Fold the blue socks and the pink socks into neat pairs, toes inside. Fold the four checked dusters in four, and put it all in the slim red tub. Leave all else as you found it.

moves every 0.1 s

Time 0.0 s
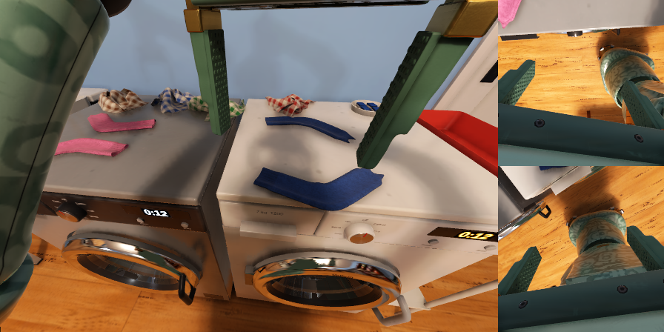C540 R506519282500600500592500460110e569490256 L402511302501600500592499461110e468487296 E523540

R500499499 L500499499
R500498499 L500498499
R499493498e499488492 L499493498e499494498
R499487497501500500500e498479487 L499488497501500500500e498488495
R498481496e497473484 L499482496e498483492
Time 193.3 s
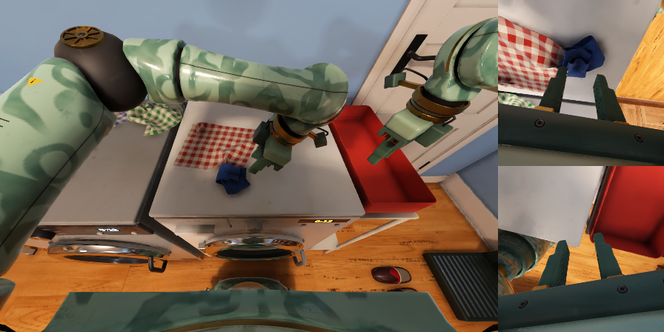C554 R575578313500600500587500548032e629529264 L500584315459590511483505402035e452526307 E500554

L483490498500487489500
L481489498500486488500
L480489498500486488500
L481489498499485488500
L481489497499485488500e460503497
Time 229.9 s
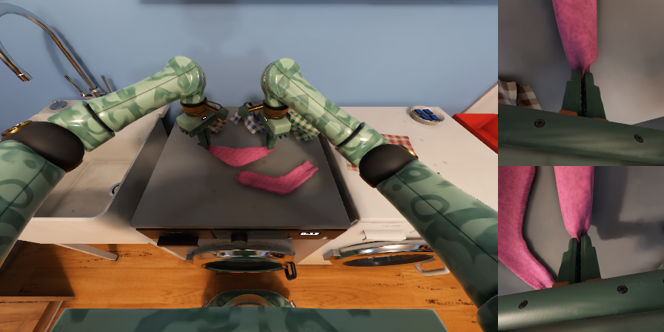C552 R517599348500600501464499593003e568565302 L463598351500600500442500418003e411551302 E500552

R523492485499493500500 L522491475500493500500
R523492485499493500500 L522491475500493500500
R523492485499493500500 L522492474499494500500
R523496486500494500500 L524495475499494500500
R523500487500494499500 L525499476499494500500
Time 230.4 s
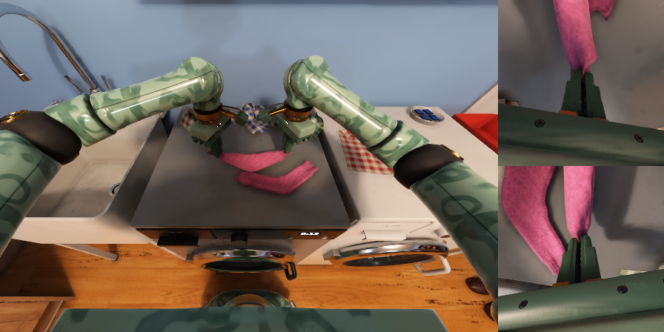C552 R529596341500600501453499588003e583562300 L475594338500600500452500412003e412547303 E500552

R524502487499494499500 L525501476499495500500
R524501488499495500500e526497490 L525502476500495499500
R524501488500495500500e526497489 L525502476500495500500
R524502488500494500500 L525502477500495500500
R523504488500494500500 L524503478499495500500
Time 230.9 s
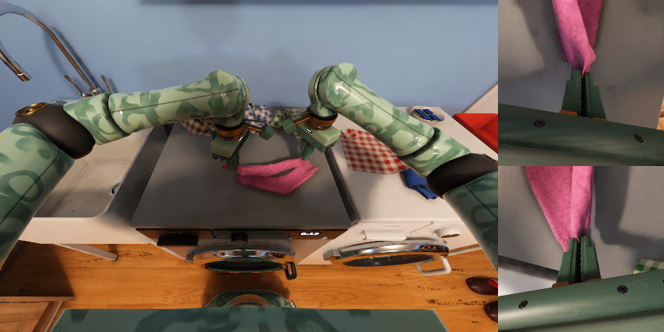C552 R542597335500600500444500583003e596562293 L489596326500600500461500408003e419545305 E500552

R520507491500496500500 L522505482499495500500
R515512498 L516512492
R509518504499499500500 L510518502
R505517506 L505517505
R503511504 L502512504
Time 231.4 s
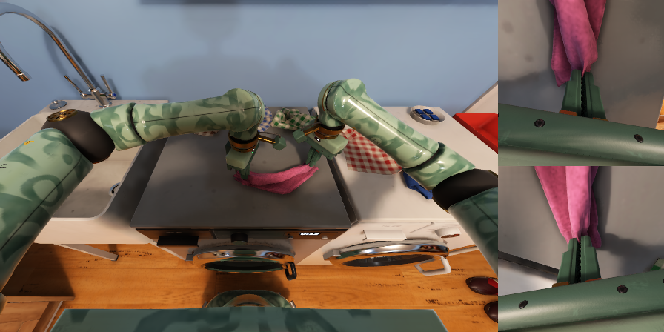C552 R548604335500600499442500581003e600567288 L495602323500600499464499407003e425549306 E500552

R502505501 L501505502
hold
hold
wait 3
R499499500
hold
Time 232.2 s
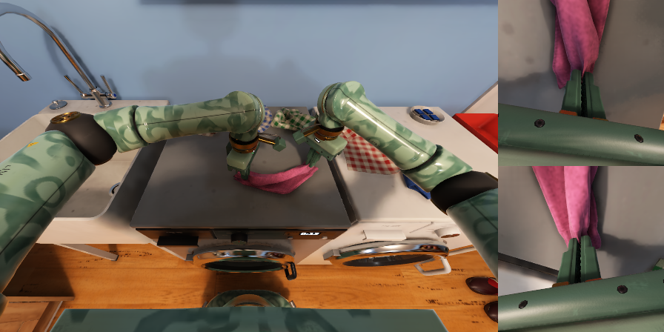C552 R548605335500600500442500581003e600568288 L495603324500600500464500407003e426550306 E500552

hold
hold
R500494497 L500494498
R500488495 L500488496
R500481494 L500481494
R501478493 L501478493
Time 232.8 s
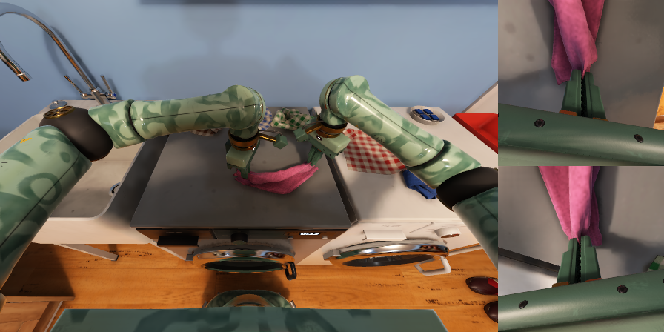C552 R548602334500600500442500581003e602565289 L495600323500600500464500407003e425547306 E500552

R502479489 L502479489
R503483484500499499500e509489497 L503483484
R504488479 L503487480
R504490477 L503490477
R504492479 L503492479
